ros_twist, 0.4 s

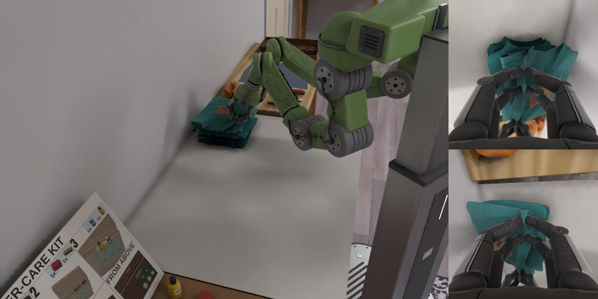R 638 86 105, 30 31 -90, -73 -54 -42, 1, tips 18 -7 146, 18 10 147, -18 8 147, -18 -7 148. L 556 212 113, 36 23 -91, 71 56 42, 0, tips 19 9 144, 18 -7 143, -18 -7 143, -18 9 144. Base. Camera -579 984 916, 70 -43 -57, -56 -83 -5

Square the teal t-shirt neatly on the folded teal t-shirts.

right_twist: {linear: {x: -0.008, y: -0.008, z: -0.005}, angular: {x: -0.02, y: -0.02, z: 0.03}}
right_gripper: {position: 0.000}
right_thumb: {thumb_x: 0.000, thumb_y: 0.000, thumb_z: 0.000}
right_index: {index_x: 0.000, index_y: 0.000, index_z: 0.000}
right_middle: {middle_x: 0.000, middle_y: 0.000, middle_z: 0.000}
right_ring: {ring_x: 0.000, ring_y: 0.000, ring_z: 0.000}
left_twist: {linear: {x: -0.024, y: -0.015, z: -0.013}, angular: {x: -0.02, y: -0.02, z: 0.03}}
left_gripper: {position: 0.000}
left_thumb: {thumb_x: 0.000, thumb_y: 0.000, thumb_z: 0.000}
left_index: {index_x: 0.000, index_y: 0.000, index_z: 0.000}
left_middle: {middle_x: 0.000, middle_y: 0.000, middle_z: 0.000}
left_ring: {ring_x: 0.000, ring_y: 0.000, ring_z: 0.000}
cmd_vel: {linear: {x: 0.000, y: 0.000}, angular: {z: 0.000}}
